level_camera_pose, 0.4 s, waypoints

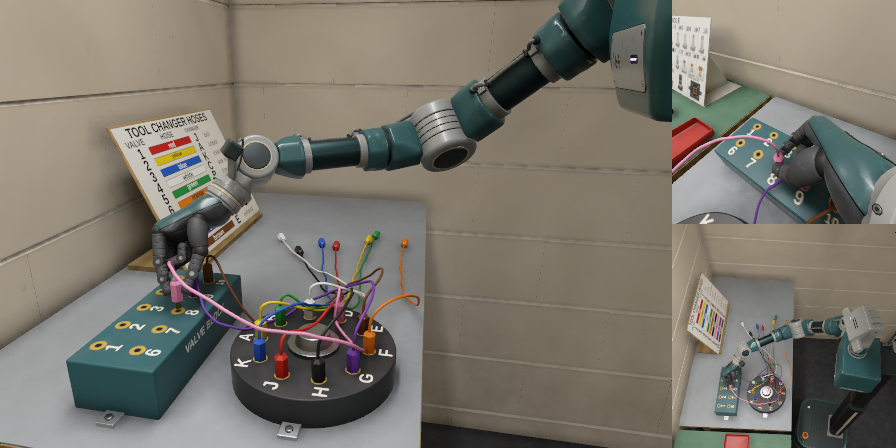R -224 296 600, 3 82 -58, -100 0 -6, 3, tips 16 34 125, 17 59 127, 7 45 62, -10 43 56, -22 42 50. Base. Camera 404, 0 32 95, 100 -1 0
R444574400503582442400500494003t500500500i500500500m500500500r500500500l500500500 B500500500

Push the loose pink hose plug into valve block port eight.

R444576400503582442400500494000t500517495i502482494
